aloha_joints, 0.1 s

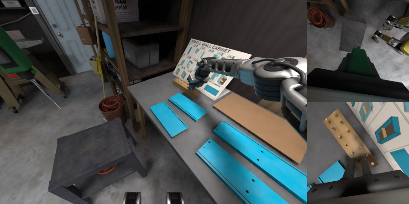R joints 90 19 -124 35 -61 52 1, 681 -257 53, 34 6 -94, 18 -98 0, 19. L joints -6 136 23 99 -43 94 -42, 360 327 384, 1 1 -100, -90 -43 -1, 42. Torso joints 387. Base. Head 0 44. Camera 122 0 463, 72 0 -70, 0 -100 0
[-0.098, 2.367, 0.410, 1.725, -0.755, 1.644, -0.725, 0.38, 1.575, 0.333, -2.164, 0.605, -1.068, 0.904, 0.012, 0.18, 0.387, 0.000, 0.000, 0.000, 0.000, 0.770]

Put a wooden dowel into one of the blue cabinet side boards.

[-0.098, 2.369, 0.411, 1.723, -0.754, 1.646, -0.726, 0.29, 1.575, 0.334, -2.165, 0.606, -1.068, 0.903, 0.013, 0.00, 0.387, 0.000, 0.000, 0.000, 0.000, 0.769]
